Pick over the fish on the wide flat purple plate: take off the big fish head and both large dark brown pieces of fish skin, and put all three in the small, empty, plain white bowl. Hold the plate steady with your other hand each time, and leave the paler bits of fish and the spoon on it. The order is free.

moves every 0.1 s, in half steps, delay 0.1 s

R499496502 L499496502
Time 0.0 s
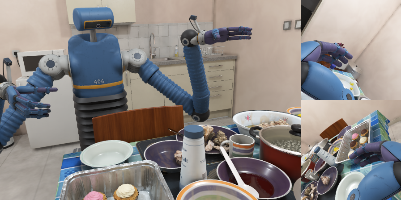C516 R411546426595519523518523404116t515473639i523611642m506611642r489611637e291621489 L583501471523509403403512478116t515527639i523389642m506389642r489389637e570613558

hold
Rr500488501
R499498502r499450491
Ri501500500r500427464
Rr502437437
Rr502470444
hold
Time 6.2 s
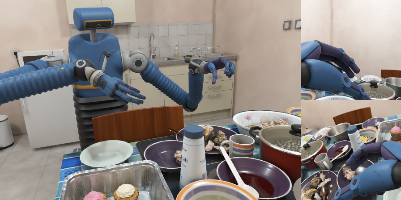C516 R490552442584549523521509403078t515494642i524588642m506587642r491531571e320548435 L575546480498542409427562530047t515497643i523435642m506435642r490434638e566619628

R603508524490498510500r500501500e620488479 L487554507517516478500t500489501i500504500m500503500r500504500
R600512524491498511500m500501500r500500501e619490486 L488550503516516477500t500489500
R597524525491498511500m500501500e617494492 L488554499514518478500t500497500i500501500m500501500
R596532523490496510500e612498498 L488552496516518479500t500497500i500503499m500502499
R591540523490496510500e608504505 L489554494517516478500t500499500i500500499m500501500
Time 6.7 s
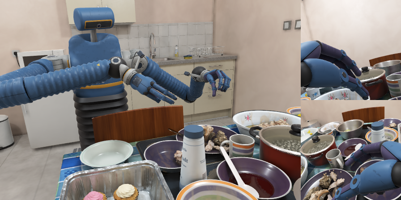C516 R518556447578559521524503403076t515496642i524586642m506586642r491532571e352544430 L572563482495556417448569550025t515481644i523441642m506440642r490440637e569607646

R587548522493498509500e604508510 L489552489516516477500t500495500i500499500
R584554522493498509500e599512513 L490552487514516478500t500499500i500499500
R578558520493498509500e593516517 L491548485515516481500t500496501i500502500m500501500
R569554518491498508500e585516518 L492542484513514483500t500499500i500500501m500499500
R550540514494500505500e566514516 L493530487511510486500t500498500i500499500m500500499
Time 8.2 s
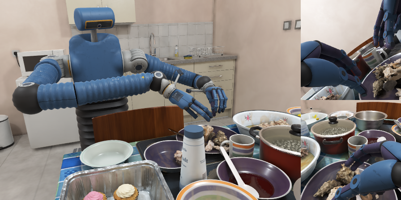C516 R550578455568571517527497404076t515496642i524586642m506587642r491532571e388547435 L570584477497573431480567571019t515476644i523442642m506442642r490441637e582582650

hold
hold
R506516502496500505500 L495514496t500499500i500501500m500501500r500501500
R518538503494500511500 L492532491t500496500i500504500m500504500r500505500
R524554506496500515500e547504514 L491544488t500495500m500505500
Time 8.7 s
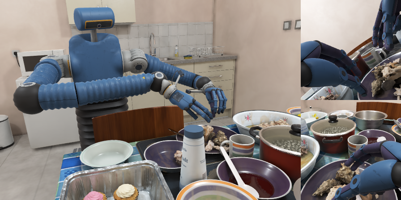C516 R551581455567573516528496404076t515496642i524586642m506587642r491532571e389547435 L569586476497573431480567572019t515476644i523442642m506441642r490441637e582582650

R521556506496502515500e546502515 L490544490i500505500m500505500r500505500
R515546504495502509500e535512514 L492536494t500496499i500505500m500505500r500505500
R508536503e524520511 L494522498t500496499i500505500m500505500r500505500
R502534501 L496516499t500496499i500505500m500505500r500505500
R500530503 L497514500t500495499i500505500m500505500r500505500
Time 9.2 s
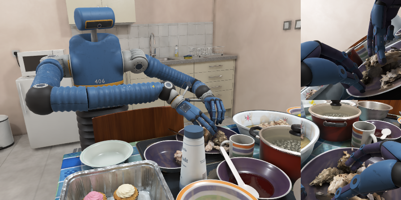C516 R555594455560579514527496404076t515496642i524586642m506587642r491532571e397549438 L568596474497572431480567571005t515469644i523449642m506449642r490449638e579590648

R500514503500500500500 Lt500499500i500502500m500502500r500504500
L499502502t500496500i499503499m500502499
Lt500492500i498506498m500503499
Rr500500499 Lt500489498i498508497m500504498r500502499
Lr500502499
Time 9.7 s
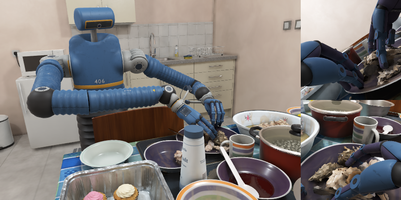C516 R556599455560579514527496404076t515496642i524586642m506587642r491532571e398552438 L567598474497572431480567571000t515462644i523452643m506453642r490453638e578592648

hold
Lt501492499i499506498m500503499
Lt500493499r500501499
hold
L499498502t500495499i498505498m500503499
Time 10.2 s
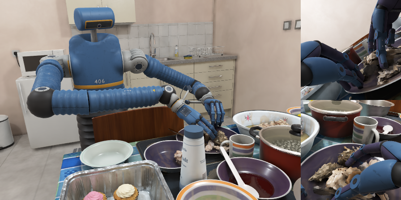C516 R556599455560579514527496404076t515496642i524586642m506587642r491532570e398552438 L567599474497572431480567571000t515461643i524453643m506454642r489453637e578592648

Lr500501500
L499498502t500495500
Rt500502500i500498500m500498500 Li499505498
Rt500505501i500495500m500495500 L499500502t500494500
Lt501491499i499507497m500504499
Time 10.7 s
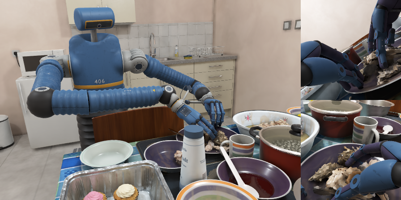C516 R556598455560579514527496404075t515496642i524586642m506587642r491532570e398552438 L567599474497572431480567571000t515461643i523453643m506454642r489453638e578592648

Rt499499500i500495500m500495500 Lt501490499i498507497r500502499
Ri500495500m500495500
Ri500495500m500495500 Lt500493499i498505498r500502499
Ri500495500m500495500 Li498506498
Ri500495500m500501500
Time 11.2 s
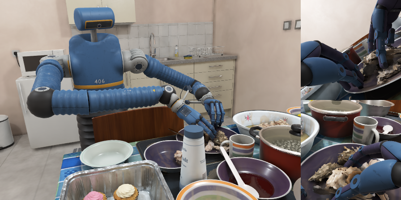C516 R556599455560579514527496404066t515497642i524577642m506578642r491531570e398552438 L567599474497572431480567571000t515461643i524453643m507454643r489453638e578592648

Ri500495500m500501500 Lt500494499m499503498r500501500
Ri500495500 Li499505497
Ri500495500 Lt500495500i499505498
Ri500495500 Lm500502499
Ri500494500 Lt500494499
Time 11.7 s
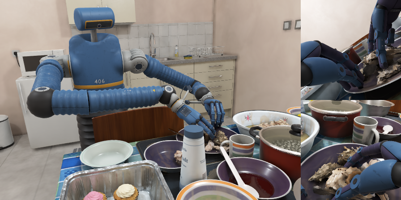C516 R556599455560579514527496404063t515497642i524570642m506579642r491532570e398552438 L567599474497572431480567571000t515461643i524453643m506454642r489452638e578592648

Rt500503500i500498499m500498499 Lt500492499i498506497m500503499r500502499
Rt501508502i499498499m500496499r500500497
Rt501511503i499496499m500494499r500500496 Lt500495500i498505498m500503499
Ri499495498m500495499
Rt500509501i499493498m500494499r500501496 Lt500494499
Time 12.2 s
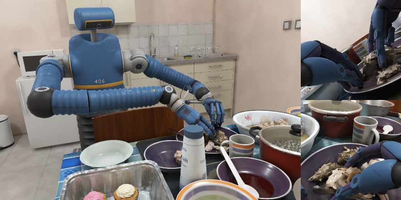C516 R556598455560579514527496404058t515501644i524569643m506577642r491532567e398552438 L567599474497572431480567571000t515461643i523453643m506454643r489452638e578592648

Ri499492498m500494499r500501496 L500500500t500492499i498507497m500504498
hold
Ri499493499r500501497 Lt500494499i499505497m500503498
R497494500r500501497
R497476500 Li499505498m500503499
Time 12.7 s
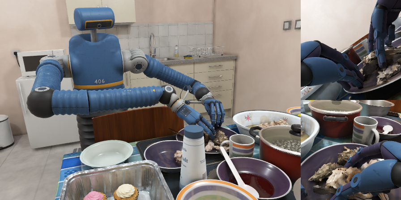C516 R556598455560579514527496404057t515501643i524568642m506576642r491533562e398552438 L567599474497572431480567571000t515461643i523453643m506454642r489452638e578592648

R497454500t499507502r500501497e504476498
R496438499e501462496 Lt500495500r500501500
R487430497498498499500e495460494 Lt500497500i499504498m500502499
R469422491497496498500t500507501r499502499e470462487 L499500502
R449422481496494495500e445464480 Lt500495500i499505498m500503499
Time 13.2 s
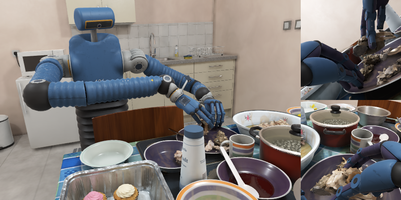C516 R554585455560578514528495404055t514501644i523568643m506576642r491534558e396545437 L567599474497572431480567571000t515461643i524453643m506454643r489452638e578592648

R423444468495492494500e420478476 Lt500494499r500502499
R404474461495494496500e400496476 Lt500493499m500503498
R396486458495494496500e392504480 Lt500494499
R396488458496494495500e390504486 L499500502t500497500i498504499m500502499r500501499
R396492458496494495500e386504490 Lt500496500i498504498
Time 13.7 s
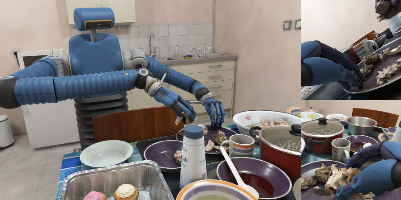C516 R531575445563576513533489406056t514501643i523568643m506576642r490536558e373540431 L567599474497572431480567571000t515461643i524453643m506454642r489452638e578592648

R396494458495494496500e387504496
R397496460494494495500e385504502 Lt500495499i499505497m499503498
R397496460492494497500e385502508 L499500502t500493499i499506497m499504498
R397498460490494497500e389500513
R398502459487494497500e391500517 Lt500496500i498505498m500503499
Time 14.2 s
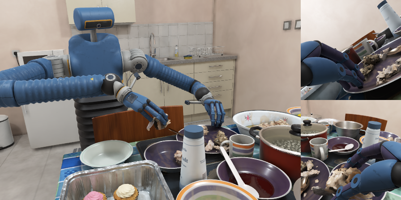C516 R504574434565575512537482409056t514501643i523568643m506576642r490536558e341540431 L567599474497572431480567571000t515460643i524453643m506454642r489452637e578592648

R398502459487494497500e392500522 Lr501501500
R398504459488494499500e392502528 L499502502
R398510462487494500500e399504533 Lt500494499
R404520464486494499500e405510535 L499500502i499506497
R419528468487496497500e422520533
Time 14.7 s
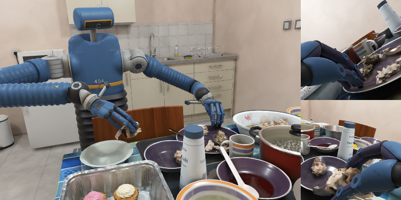C516 R476577423566575506541470414056t514501643i523568643m506576642r490536558e311540438 L567599474497572431480567571000t515460643i523452643m506453643r490452638e578592648

R434538474491496498500e440526529 Lt500497500i499505498
R451536482493496499500e457524523 L500500503t500498500m500503499
R466528489493498499500e472522516
R481514495 Lt500497500
R493502499
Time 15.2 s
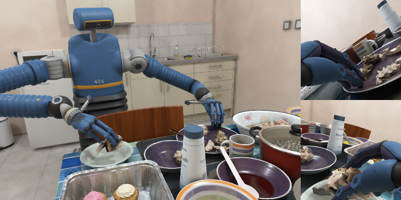C516 R463586417567575502544463418056t514501643i523568643m506576642r490536558e295546445 L567599474497572431480567571000t516460643i524452643m506453643r490451638e578592648

hold
Lt500496499
Li498506497
Rt501507501i500495498 Li498506498
L497500500t499501500i499504499m500502499r499501500
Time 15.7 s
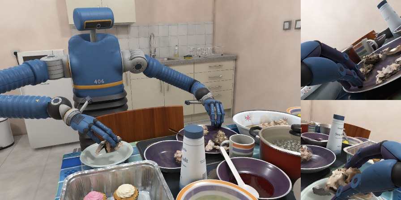C516 R462587417567574501544463418056t514501643i523568643m506576642r490536558e294547446 L567599474497572431480567571000t516460643i524452643m506453643r490451638e578592648

Li499503499
L499500502t499502500
Lt500501500
hold
Lt499500500
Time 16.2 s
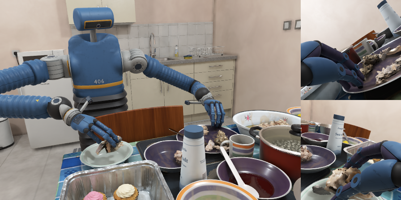C516 R462587417567574501544463418056t515501643i524568642m506576642r490536558e294546446 L567599474497572431480567571000t515460643i524452643m506453643r489451638e578592648

R500506500 Li499504498
R498520499
R497532500 Lt500499500
R496536499
R497532498
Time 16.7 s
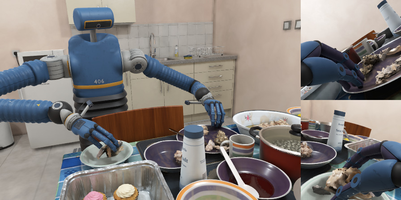C516 R462592417567575502544463418056t515501643i524568642m506576642r490536558e294550446 L567599474497572431480567571000t515460643i524452643m506453643r489451638e578592648

R498524499e504518501 Lt500498500r501502499
R499518502e504512501 Li498505499m500503499
R497514500
R497510500 L499498502i498505498r500501499
Lt499499500i499504498m500502499
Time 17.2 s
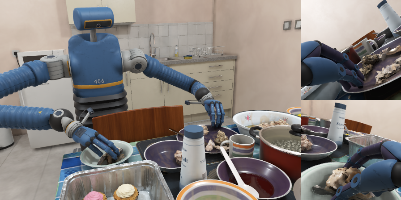C516 R462599416567575501544462418056t515501643i524568642m506576642r490536558e295555447 L567599474497572431480567571000t516460643i524452644m506454643r490452638e578592648

L499500502
Lt500498500i499505498
hold
R497494500t500503501i500498500m500498500
R497490500t500501500i500499500m500499500
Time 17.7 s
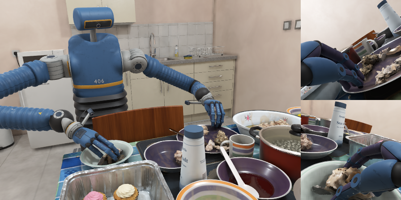C516 R462599416567574501544463418057t515501643i524568642m506576642r490536558e295555447 L567599474497572431480567571000t516460643i524452643m506453643r490451637e578592648

R499480502t500499500i500501500m500501500
R499470502
R500460503t500499500i500501500m500501500
R502452504500498500500t500498500i500503500m500503500r500499502e505462491
R510448503502492504500t500494499i500510500m500507500r500498506
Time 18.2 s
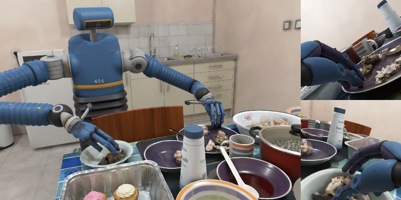C516 R462594416567574501543463418059t515499643i524569642m506577642r490536558e295552446 L567599474497572431480567571000t516460643i524452643m506453643r490451637e578592648

R522448504505484509500t500492499i500516500m500510500r501498506
R526448505507480511500i500514500r501498507
R521458506507482511500t500498499r501498506 Lt499498500
R512472504505488506500r500498506 Lt499497500
Rt500503500
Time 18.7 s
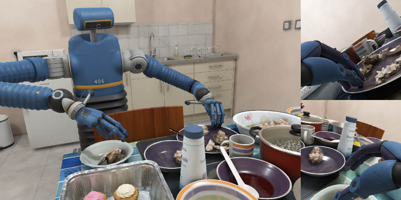C516 R468581418560579514557470424081t515491642i524586642m506587642r492532567e301530442 L567599474497572431480567571000t516460643i524452643m506453643r490451637e578592648

Lm500503498
Rt500503501 Lt500496499i498506497
Rt500502500
R499496502t500501500i499502500m500499499
Rt500495500i497508501m499486497 Lt500499500i499504498r499500500
Rt500487500i494516501m498459475 Lm500502499
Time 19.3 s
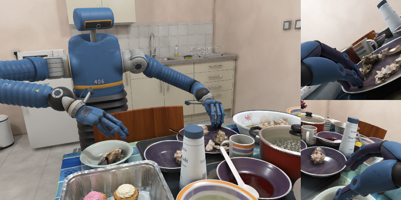C516 R468580418559579515558471424077t515495642i524587642m506587642r491532570e302526441 L567600474497572431480567571000t516460643i524452643m506453643r490451637e578592648

Rt501481498i493520500m499452454
Rt500481496i494516499m502465451 Lt499498500m500503499r501501500
Rt500489496m502486468 Lt499497500i498505498
hold
Rm500499492
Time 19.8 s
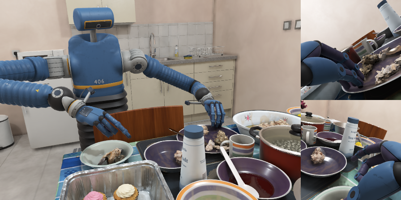C516 R468580418559579515558471424084t515474639i515610643m506535589r491532570e302526441 L567600474497572431480567571000t516460643i524452643m506453643r490451638e578592648

Rm500500494 Lt500496499i498506497
hold
L499500502
Lt499500500i499504499m500502499
R499496502t500505502i500499499 Lt499501500
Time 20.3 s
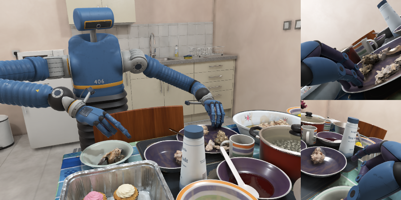C516 R468580418559579515558471424085t515473638i515611643m507534581r491532570e302526441 L567600474497572431480567571000t516459643i523452643m506453643r490451638e578593648

R516492505500498503500t500520503i500495499e525482491
R539484512502494504500t500523504i500492500e549468482
R567480521504490505500t500522502i500490500e575460475 Lt499502500
R588488527505488506500t500513502i500490501e600454471 Lt499500500
R600486527502488507500t500509501i500490500e614444474 L499500502t499503500i499504498
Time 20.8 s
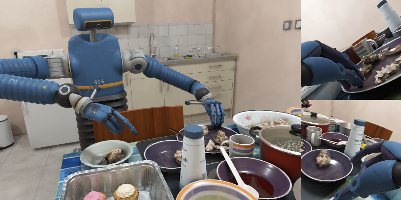C516 R474579420557580518561473426062t515492642i515604642m507534581r491532570e311521438 L567600474497572431480567571000t516460643i524452644m507453643r490451638e578593648

R601492530502488507500t500502498i500490500 Lt499501500
R600500531504488508500t500496497i500489500 Lt499500500i499504498
R601496530504488508500i500489500e627446492 Lt499501500e501502498
R602494528505486506500t501502498i500489500 L497500500
R604494530505486506500i500495500
